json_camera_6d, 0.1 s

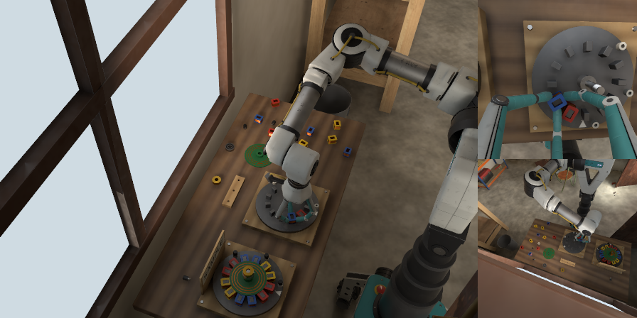R 159 174 1587, -1 57 82, 79 -50 36, 22, tips 0 -17 199, 15 9 199, -16 9 199. Base. Camera 1386, 0 -64 -77
{"arm": {"position": [0.159, 0.174, 1.587], "rotation": [-0.615, -0.651, 0.446, 0.789, -0.500, 0.357], "gripper": 0.022, "thumb": [0.000, -0.017, 0.199], "index": [0.015, 0.009, 0.199], "middle": [-0.016, 0.009, 0.199]}, "base": [0.000, 0.000, 0.000]}

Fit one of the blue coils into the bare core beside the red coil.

{"arm": {"position": [0.159, 0.176, 1.590], "rotation": [-0.614, -0.652, 0.445, 0.789, -0.499, 0.358], "gripper": 0.007, "thumb": [0.000, -0.009, 0.197], "index": [0.005, 0.003, 0.195], "middle": [-0.004, 0.001, 0.195]}, "base": [0.000, 0.000, 0.000]}
